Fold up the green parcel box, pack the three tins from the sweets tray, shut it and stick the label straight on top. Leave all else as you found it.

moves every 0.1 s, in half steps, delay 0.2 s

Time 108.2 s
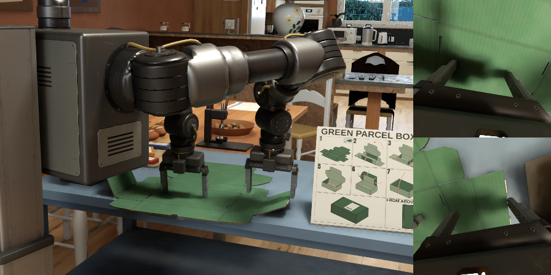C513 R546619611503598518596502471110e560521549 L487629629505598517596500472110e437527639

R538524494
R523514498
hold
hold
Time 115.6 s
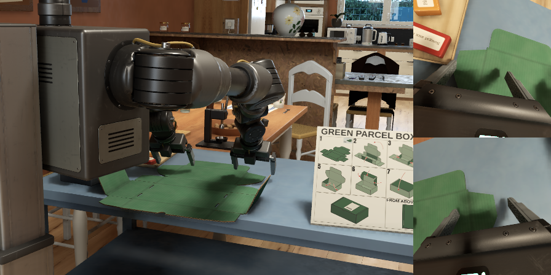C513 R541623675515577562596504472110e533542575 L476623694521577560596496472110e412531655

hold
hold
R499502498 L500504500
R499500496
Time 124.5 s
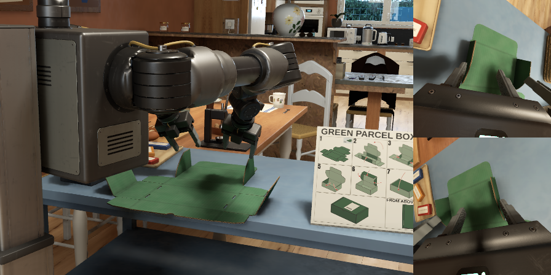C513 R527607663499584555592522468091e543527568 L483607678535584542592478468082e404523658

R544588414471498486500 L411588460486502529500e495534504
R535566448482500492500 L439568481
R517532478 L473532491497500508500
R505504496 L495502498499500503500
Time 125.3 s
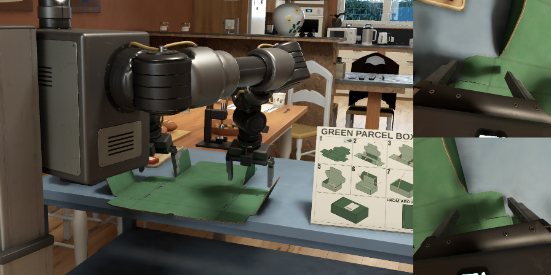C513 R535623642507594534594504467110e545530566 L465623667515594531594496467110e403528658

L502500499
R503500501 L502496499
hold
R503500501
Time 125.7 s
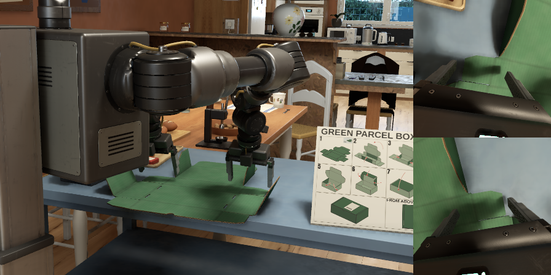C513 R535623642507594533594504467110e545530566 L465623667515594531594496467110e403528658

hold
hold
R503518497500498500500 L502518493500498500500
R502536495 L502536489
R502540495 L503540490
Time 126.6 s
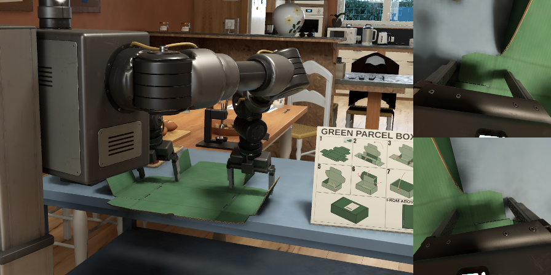C513 R536628642508594533595504468110e544534567 L466628665514594532595496468110e406532657

R490500506 L519500495
R491486504 L516486496
R487470505 L516470496
R481456507 L519456493
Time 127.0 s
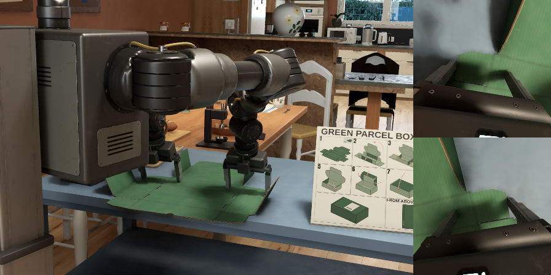C513 R534629643509594533595503468110e543534568 L467628665513594532595497468110e408532657

R479458506 L516458492
R497482499 L499482498
R520514492 L477512507
R527540492 L474538510
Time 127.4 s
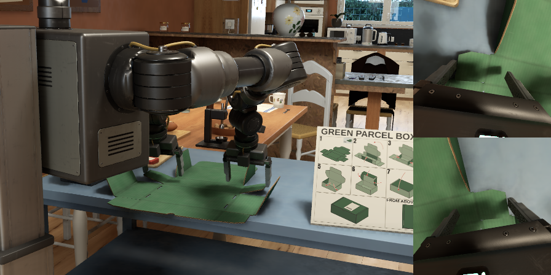C513 R533621643509594533595502468110e544529567 L469622664513594532595497468110e408527657

R514546497 L487546505
R493532503 L506534498
R484514504 L515514494
R483500505 L517502493
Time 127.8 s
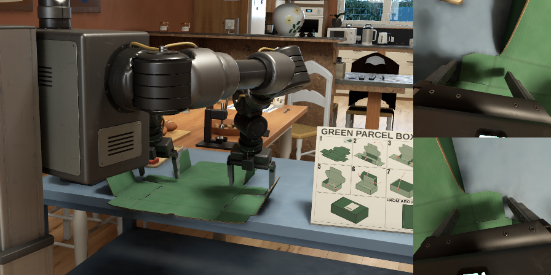C513 R536628642507594533595504468110e545534566 L466628666514594531595496468110e405532658

R487494505 L517496493
R491476506500500506500 L516476496497500493500
R489456504503500512500 L516454496495500487500
R479442506506500515500 L520440492495500483500e471464509
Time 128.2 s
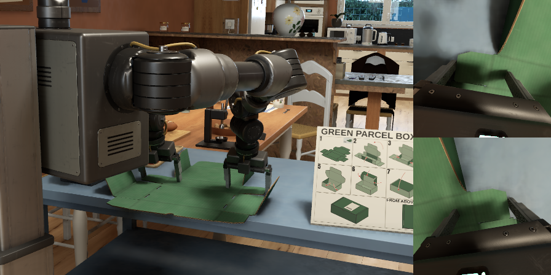C513 R534628643508594533595504468110e544533567 L467628665513594532595497469110e407532657

R471440507507498517500 L525442488495500483500e479466506
R463448510505498517500 L535448486495500483500e488472503
R462458513505498517460 L540458487493500483460e490482502
R474474510503500512460 L529470493496502489460
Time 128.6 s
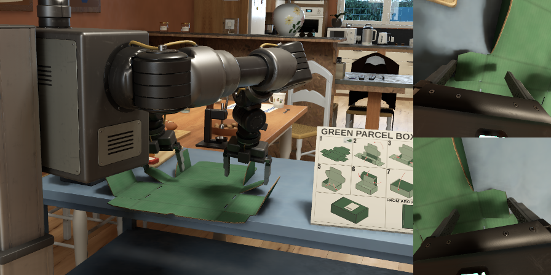C513 R531618644500593536594512469110e547528564 L470618664522593529594488469110e403526658

R487488505502500506460 L514486497498500494460
R496498500501500502460 L502498499499500498460
R498500501500500500460 L500500500499500498460
R500500500500500500460 L500500500500500500463
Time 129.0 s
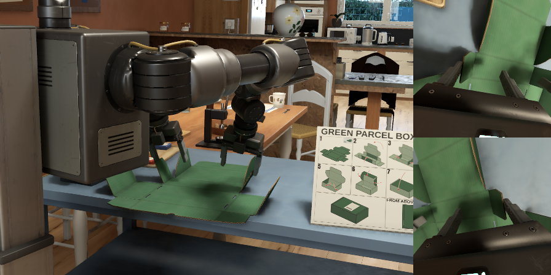C513 R526613645494592538593519469077e548527564 L475613662527592527593481469070e402524658

R500500500500500500470
L500500500500500500500
hold
hold
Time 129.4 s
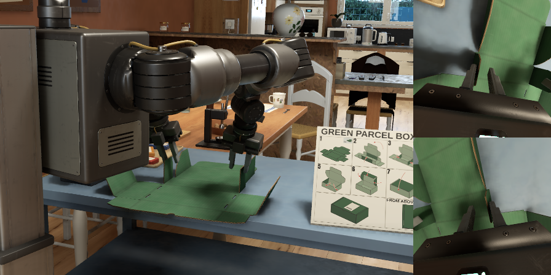C513 R526614645494592538593519469025e548527564 L475614662528592527593481469026e402524658

R494502502501500504500 L506502498499500496500
R469512510506500521500 L530512488492500480500
R445526517513500538500 L555526481487500462500
R435546521515500544500 L563544480486500458500
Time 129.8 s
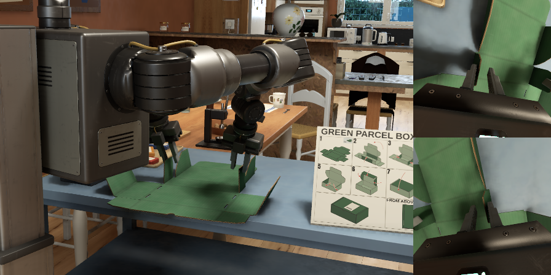C513 R526614645492592538593520469025e548529563 L476614662529592527593479469026e401526659

R445556519512500536500 L556556484490500463500
R464548512507500523500 L537546490493500477500
R483528505 L517530493497500488500
R494514500 L506514498
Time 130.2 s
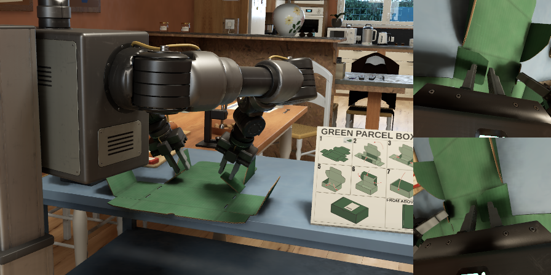C513 R515622649471584545585545472025e550542561 L486622659550584519585456472026e396540660

R499502498501500497500 L499504498
R511460496497500493500e505456502 L487462501501500508500e504458500
R526414490493500483540 L474414504504500516540e508412503
R532388477491500478540 L464388497507502523540e514390499
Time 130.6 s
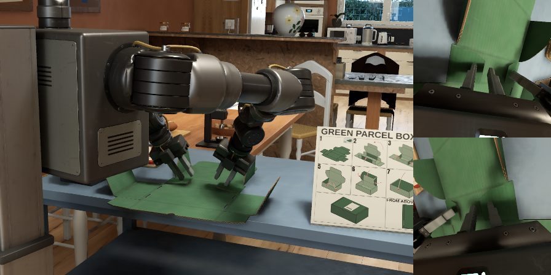C513 R514624649469583546584546472025e550541561 L487624658552583519584453472026e396540660

R522404453490500474540 L454404477506502528540
R508444417485498472540 L446444439504502533540
R499484387479498469540 L436484407502502538540
R494520365478496472540 L429518384499502537540
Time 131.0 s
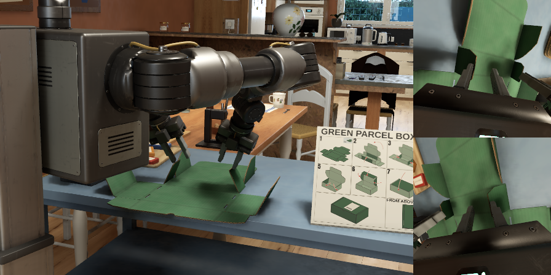C513 R518606644482589542590533470051e552524559 L480606656540589522589467470054e399522659

R495538356480498478537 L421536381498502533534e571482472
R503554353483498483500 L413554382497502525500e564484473
R506562356485500489500 L409562388497500519500e563502473
R510570356486498491500 L405570389496500517500e561532476
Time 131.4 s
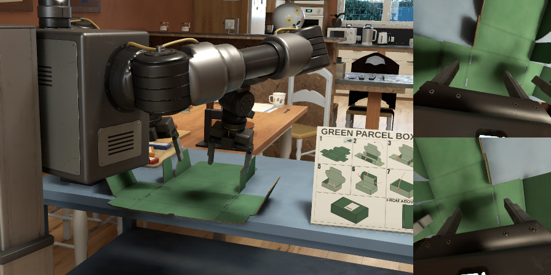C513 R517610619496595530594514469108e556520554 L467610636521595521594486469110e411518654

R511568363488498492500 L411568393495500515500e566552472
R506548405491500495500 L440546429e546536480
R502520456 L472520468e523518489
L494502496499500503500
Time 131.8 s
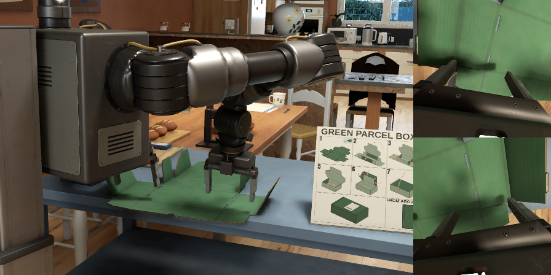C513 R519622593502597522595505469110e562526546 L450622615512598519595494469110e422525650

hold
R501500502
R502500499
hold
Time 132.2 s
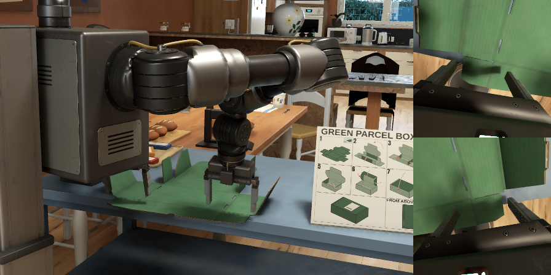C513 R519623590503598521595504468110e562526546 L448623614511598518595495469110e423525649

L499500498
R497500499
hold
hold
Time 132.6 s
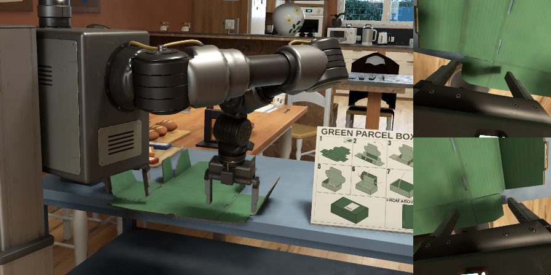C513 R519623590502598521595504468110e562526546 L448623613511598518595496469110e423525649

hold
R500518500500498500500 L499518498
R501534502 L499534498
R501538502 L501538497
R497526503 L506524498
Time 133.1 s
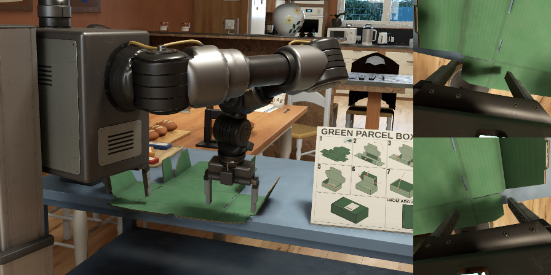C513 R519625590502598521595504469110e562529546 L448625613510598518595496469110e423528649

R487510505 L513510495
R477506507 L520502492
R475504508 L519500495
R483500505e492494514 L512498497
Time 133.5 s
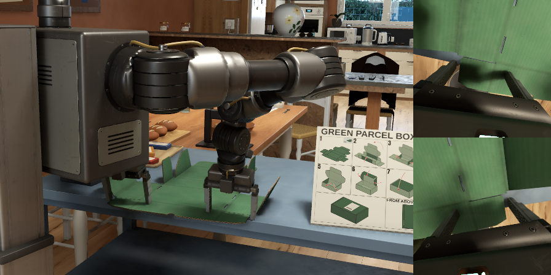C513 R518629590503598521595503469110e561531548 L450629612511598518595496469110e425531648

R484486504 L511484500
R483470505 L512468497
R480456508 L517454495e516442485
R479458506 L516458492e517434483
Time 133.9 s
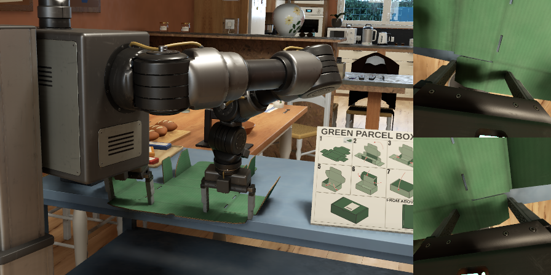C513 R517628591504598520595502468110e559528550 L451628612509598518595497469110e425528648

R498484501 L497484499e500464496
R521514494 L477514507e483506511
R527538492 L474538510
R514544497 L487544505
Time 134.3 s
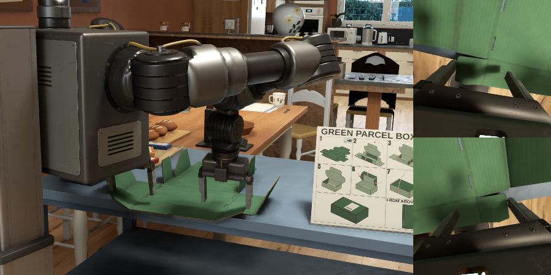C513 R516622591504598521595503469110e560526549 L451622612510598519595497469110e426521647

R494532500 L506532498
R483512505 L515512494
R481500505 L517498495
R483494507 L511492496
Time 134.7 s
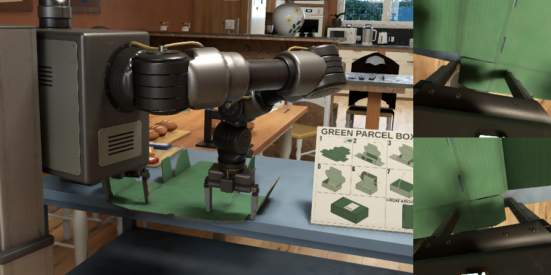C513 R518629590503598521595504469110e561530548 L449629613510598518595496469110e426527648

R487476505503500507500 L508474499500500494500
R485456506505500513500 L511454496497500488500
R479442506507500517500 L519444493496500484500
R471442507505500517500 L526444490493500483500
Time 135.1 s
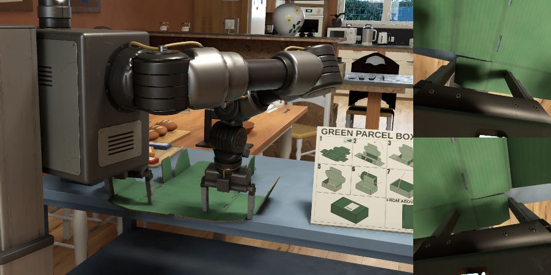C513 R517627591502598521595505469110e561528547 L451626612512598518595494469110e426524647

R464446512505500517500 L534450489493500483500
R460456513504500516460 L539456489494500485460
R471472509504500511460 L527472492496500489460
R486488503502500506460 L513486495498500494460
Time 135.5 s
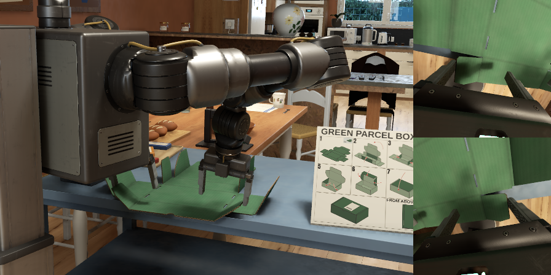C513 R512616592492597524594515469110e563524544 L455616611521597515594485469110e422517649

R498498501501500502460 L503498497499500498460
R500500500500500500460 L502500499500500500460
R500500500500500500460 L500500500500500500460
R500500500500500500468 L500500500500500500473
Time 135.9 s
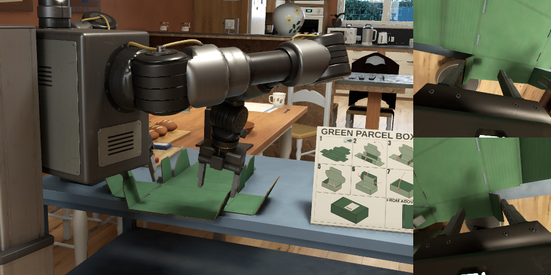C513 R509614593489596525593519469065e563523544 L458614610524596514593481470060e422516648

hold
L500500500
hold
R494502500501500504500 L504502499499500496500
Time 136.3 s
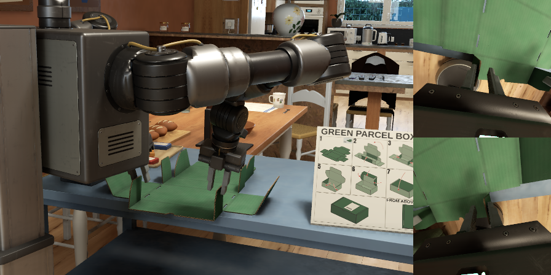C513 R509614593489596525593519469026e563523544 L458614610524596514593481470026e422516648

R469512510506500521500e512528482 L529512491494500479500
R443526518513500538500 L555526481487500462500
R435544521515500544500 L565544479485500456500e444608537
R443556518512500536500 L558556484487500462500
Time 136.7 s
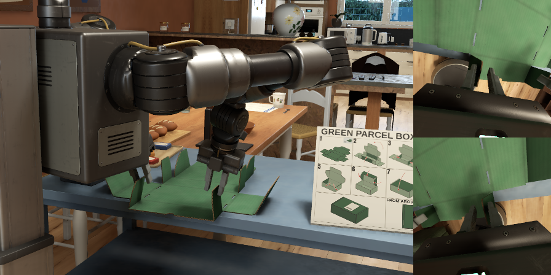C513 R504616595478593529590530470026e565528541 L463616608534593510591470470026e419522651

R464548512507500523500 L538548492495500476500
R483528507 L516530498
R494514500 L506514498
R497512499 L501510497
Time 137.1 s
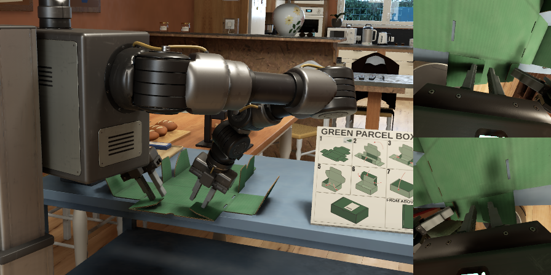C513 R497624598463587533584547472026e567541537 L471624606550587506584453472026e411539655

L501510497
hold
hold
R513454495497500493500 L486452503501500508500
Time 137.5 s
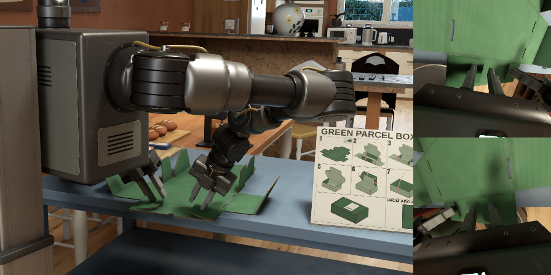C513 R496625598463586534584547472026e567542537 L471625606550586506584453472025e411540655

R528402489493498483474 L473402508503500518540
R537378484498486477500e500372504 L472380515507500523540e540328471
R530400471499472475500e496390500 L478404515508498525540
R522440463506446476500e502430484 L499444520508500525540
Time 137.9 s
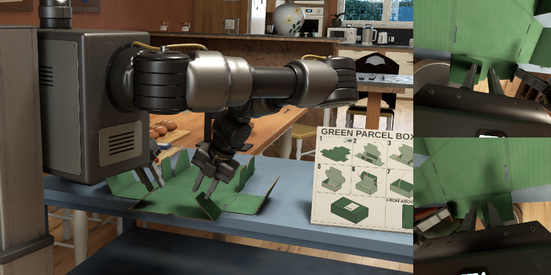C513 R501612596469590531588539474016e567529538 L467611607543590507587461471036e415521653

R518474459509424479500e508466476 L521480526507500523540
R517496455512410480500e512484471 L536502531507500523540
R515502451514406480500e508486477 L540508530506500521531
R513502450514404480500 L539506528508500520500
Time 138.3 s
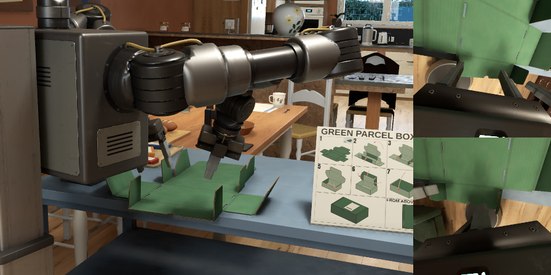C513 R504604589471593524595526515000e568519534 L470605612529595512592476470093e421509648

R512502448514406480500 L536506527507500519500
R513502450514406480500 L537508528507500519500
R516504453514406482500 L538512530505500519500
R513518461511418483500e499494503 L538524530507500517500
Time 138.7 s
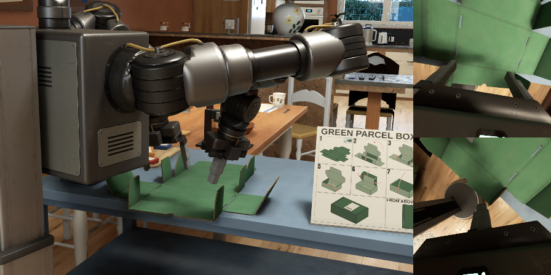C513 R506604579472595515571510570000e569517531 L477606617517597516594489469110e428509643

R507536469508434486500 L536544531506500515500
R499566486505460491500 L535580534
R494586500503480497500 L532602537
R493568505 L521580526
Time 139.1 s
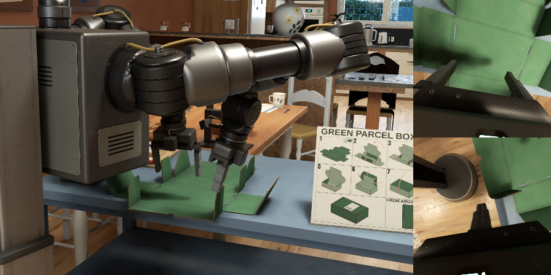C513 R508610573475597508533500594000e569519532 L484614623507598519595500469110e436515638

L510538513
R497504499 L501506502
R497498497
hold
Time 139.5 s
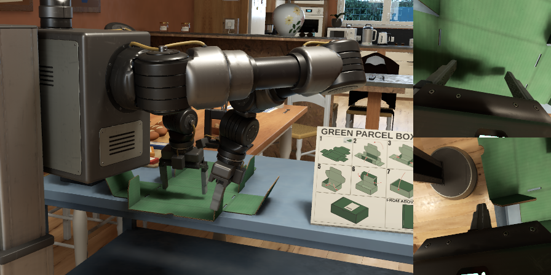C513 R507619574475597508531500595000e568526534 L487625626507598520595500469110e438523638

hold
hold
R501500504 L501500502
hold
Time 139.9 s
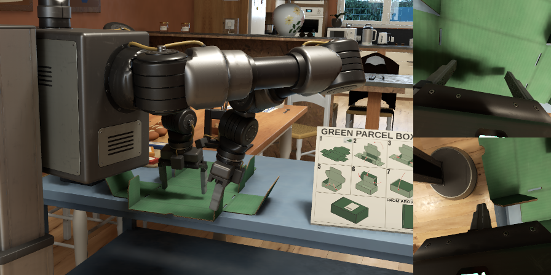C513 R507619574475597508531500595000e568526534 L487625626507598520595500469110e438523638

R499500503
hold
hold
hold
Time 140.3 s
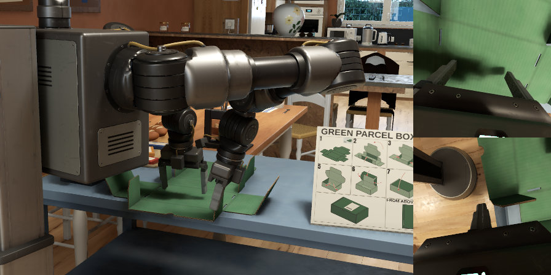C513 R507619574475597508531500595000e568526535 L487625626507598520595500469110e438523638

R500498504 L498514501
R501498508 L497526503
R501498513 L497536503
R502496516 L498534505
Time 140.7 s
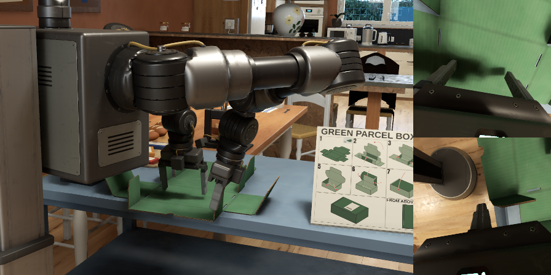C513 R507619575475597508531500595000e568526535 L486627627507598520595500469110e438525638

R506480528 L499524503
R513462544
R519454559e484456519
R521458565 L499522503498500501500
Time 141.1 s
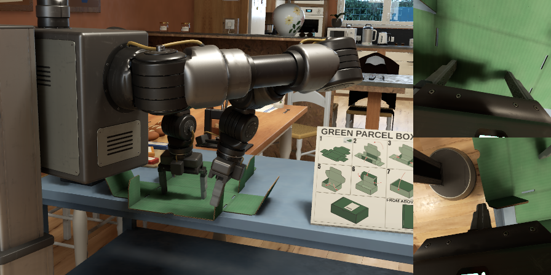C513 R508616579475597508531500595000e567524537 L486629627507598520595500469110e438527638

R523468570
R525480574
R525492576
R527504575
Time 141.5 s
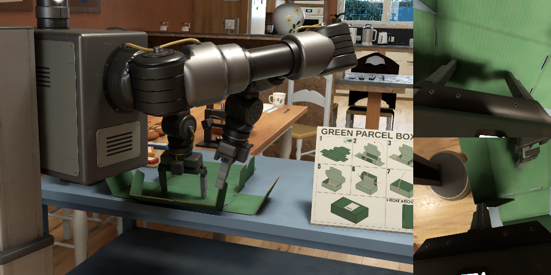C513 R511608590475596508531500595000e564518541 L486629627507598520595500469110e438527638

R525518574
R525522570
R523490564502502499500
R525454563504502499500
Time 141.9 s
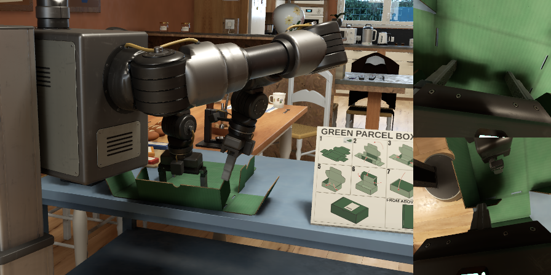C513 R516609604475596508531500595000e560518548 L486629627507598520595500469110e438527638

R534448586512504497500
R542476612516504498500
R553502634521506498500
R555512642522506500500
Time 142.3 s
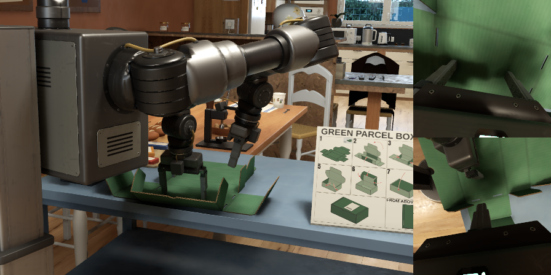C513 R522602618476596514533494594000e556515553 L486629627507598520595500469110e438527638

R558516643523508499500
R554520638523508498500
R541534615518506497500
R524552587513504499500
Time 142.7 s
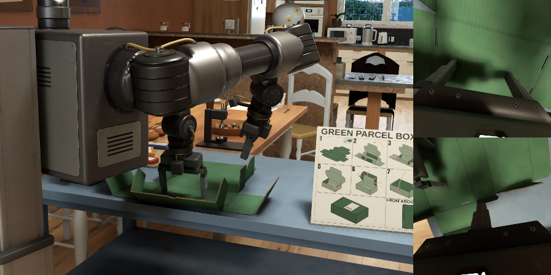C513 R532604644477593528537481591000e547521564 L486629627506598520595500469110e438527638

R507572557508502499500
R498580537
R495560519
hold
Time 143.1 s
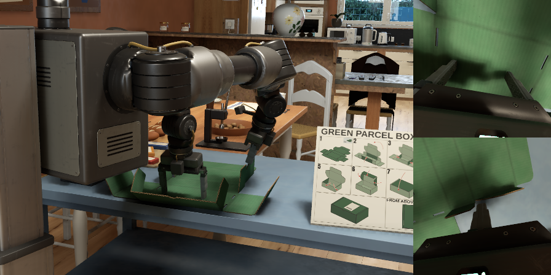C513 R534614657478591534538476589000e536532573 L486629627506598520595500469110e438527638

hold
hold
hold
hold
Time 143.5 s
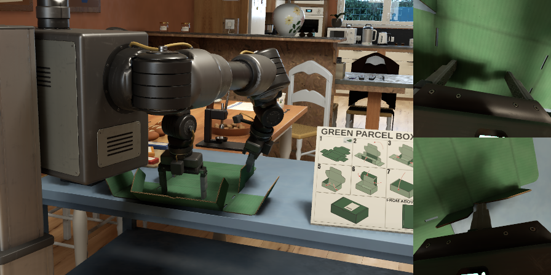C513 R534618657479591535538475589000e535535574 L486629627507598520595500469110e438527638

hold
R503508503
hold
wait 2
R495484481493498503500
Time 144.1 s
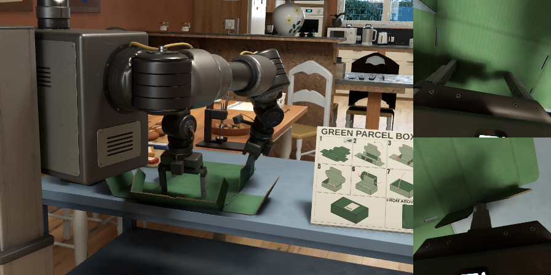C513 R534619657479591535538475589000e535535574 L486629627506598520595500469110e438527638

R486468458487496505500
R483458446484494504500
R483464445483494505500
R482476443481494505500
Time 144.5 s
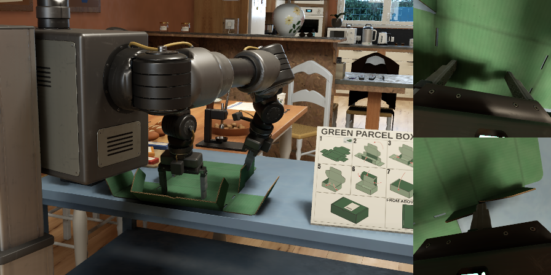C513 R532613652476593529537480591000e539530571 L486629627506598520595500469110e438527638

R480484439481494507500
R479494435481494507500
R480504433481494505500
R479516431483494505500
